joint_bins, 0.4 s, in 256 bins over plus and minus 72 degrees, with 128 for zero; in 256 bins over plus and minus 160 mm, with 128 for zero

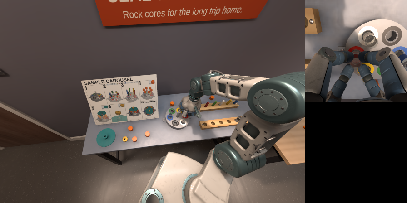R joints 9 -58 9 128 0 44 -35, 423 197 73, 0 0 -100, 12 99 0, 20, tips 0 -20 157, 19 0 158, 0 19 158, -20 0 157. Torso joints 553. Base. Head 31 55. Camera 2 200 714, 49 29 -82, 51 -86 0

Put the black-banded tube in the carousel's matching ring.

133 130 119 126 128 139 121 52 128 124 128 132 128 128 128 133 128 124 128 128 128 128 128 128 128 128
